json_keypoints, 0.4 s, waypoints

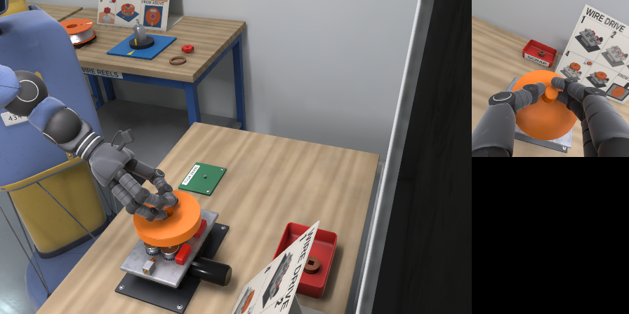R 799 96 182, 69 43 -58, 65 -72 25, 14, tips 0 -20 177, 15 11 176, -15 22 178. Base. Camera 1440 -158 809, -65 45 -61, 61 79 -6
{"arm": {"points": [716.2, 45.3, 252.2, 788.2, 108.6, 178.0, 810.4, 84.0, 186.5], "thumb": [0.0, -20.5, 176.8], "index": [15.2, 10.5, 175.5], "middle": [-15.2, 21.8, 178.5]}, "base": [0.0, 0.0, 0.000]}

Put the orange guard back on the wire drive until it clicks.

{"arm": {"points": [714.4, 47.3, 231.0, 792.1, 104.7, 159.1, 804.9, 90.3, 164.2], "thumb": [0.0, -13.0, 174.1], "index": [15.2, 10.5, 175.3], "middle": [-15.2, 10.3, 174.2]}}
